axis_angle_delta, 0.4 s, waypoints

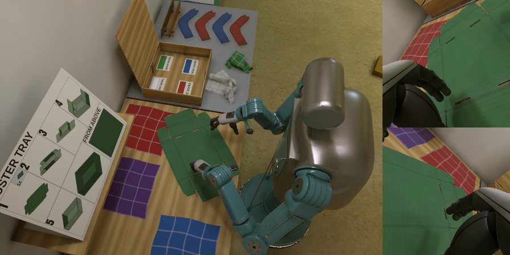R 403 -74 106, 0 0 -100, 100 0 0, 96, tips 15 -12 123, 21 106 124, 4 106 125. L 453 150 61, -1 0 -100, -84 54 1, 59, tips 15 -11 124, 21 -84 125, 4 -85 125. Base. Camera 375 628 1256, 14 -50 -85, -97 -26 0

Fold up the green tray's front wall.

right position: 0.0 0.0 0.0; rotation: 0.90 0.41 0.18 0.1
left position: 1.2 -5.9 -1.4; rotation: -0.01 -0.01 -1.00 13.4; gripper: 5.6; thumb: 0.0 -0.1 0.0; index: 0.0 0.1 0.0; middle: 0.0 0.2 0.0
